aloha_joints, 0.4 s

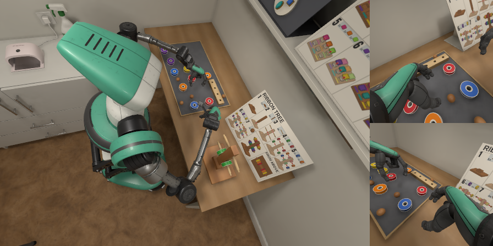R joints 43 36 -35 124 52 -75 43, 467 -21 908, -13 43 -89, 93 35 3, 61, tips 15 9 125, 23 84 126, 6 85 126, -10 40 66, -22 39 60. L joints 59 75 -52 124 69 -54 49, 490 193 896, -5 -34 -94, -99 11 2, 62, tips 15 -8 125, 24 -85 126, 7 -85 126, -10 -40 66, -22 -39 59. Torso joints 199. Base. Camera 92 -413 1783, 24 37 -90, 94 -30 13
[1.027, 1.309, -0.912, 2.164, 1.207, -0.941, 0.856, 0.64, 0.015, -0.008, 0.125, 0.024, -0.085, 0.126, 0.007, -0.085, 0.126, -0.010, -0.040, 0.066, -0.022, -0.039, 0.059, 0.747, 0.631, -0.605, 2.156, 0.915, -1.302, 0.746, 0.64, 0.015, 0.009, 0.125, 0.023, 0.084, 0.126, 0.006, 0.085, 0.126, -0.010, 0.040, 0.066, -0.022, 0.039, 0.060, 0.199, 0.000, 0.000, 0.000]

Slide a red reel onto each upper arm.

[1.014, 1.390, -0.923, 2.131, 1.141, -0.974, 0.676, 0.64, 0.015, -0.008, 0.125, 0.024, -0.084, 0.126, 0.007, -0.084, 0.126, -0.010, -0.041, 0.066, -0.022, -0.039, 0.059, 1.024, 0.346, -0.883, 1.840, 0.676, -1.396, 0.650, 0.64, 0.015, 0.008, 0.125, 0.023, 0.084, 0.126, 0.006, 0.085, 0.126, -0.010, 0.040, 0.066, -0.021, 0.039, 0.059, 0.199, 0.000, 0.000, 0.000]
